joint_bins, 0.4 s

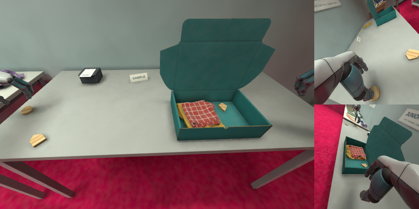R joints 104 96 -61 93 123 -78 -57, 564 -635 206, 0 0 -100, 58 81 0, 50, tips 21 23 153, 30 93 155, 6 93 154. L joints 112 66 -72 55 119 -83 -75, 778 640 106, 1 -2 -100, -46 89 -2, 67, tips 21 -14 153, 30 -102 155, 6 -102 154. Torso joints 331. Base. Head -5 42. Camera 248 -7 487, 74 -7 -67, -9 -100 0

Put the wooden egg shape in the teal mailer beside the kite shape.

128 128 128 128 128 128 128 107 128 128 128 128 128 128 128 128 128 123 118 130 104 127 127 115 145 128 128 128 128 128 128 128 128 128 128 128 128 128 128 128
